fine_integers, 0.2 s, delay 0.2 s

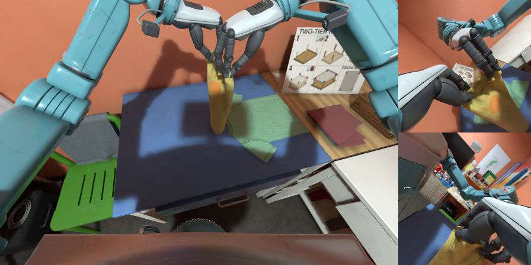R 465 -65 1123, -7 28 -96, -23 93 29, 0, tips 16 32 124, 21 46 124, 4 46 125. L 549 -42 1115, 9 -32 -94, -26 91 -33, 0, tips 16 -41 124, 22 -56 126, 4 -55 125. Base. Head 0 55. Camera 155 -2 1315, 57 0 -82, 0 -100 0
46539,-6476,112265,3752,-30552,-4465,0,1600,3171,12396,2132,4600,12421,374,4608,12542,54940,-4190,111473,-4219,30213,-5208,0,1647,-4100,12397,2230,-5648,12632,361,-5549,12463,0,0,0,-11,9586

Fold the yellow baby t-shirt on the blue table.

44709,660,108254,3806,-30846,-2724,0,1930,6538,10888,1761,2521,11267,557,3543,11869,53188,2935,107483,-4239,30297,-4692,12,2012,-7314,10697,1872,-3072,11332,448,-4565,11960,-1,6,2,-21,9584
